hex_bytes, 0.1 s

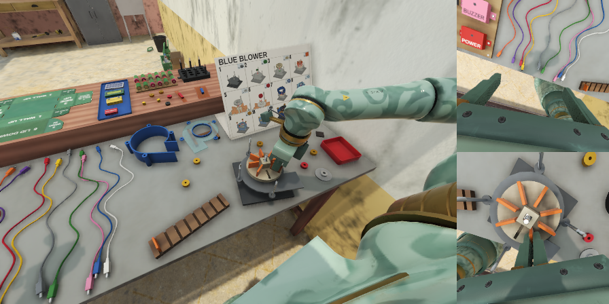R 145 416 332, -9 99 6, 56 0 83, 4. L -488 232 60, 0 100 0, 86 0 52, 110. Base. Head -31 47. Camera 524, 0 73 68, 100 0 0

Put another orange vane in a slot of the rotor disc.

7F880480E8017CB800FFF800800800800800800000800800800800800
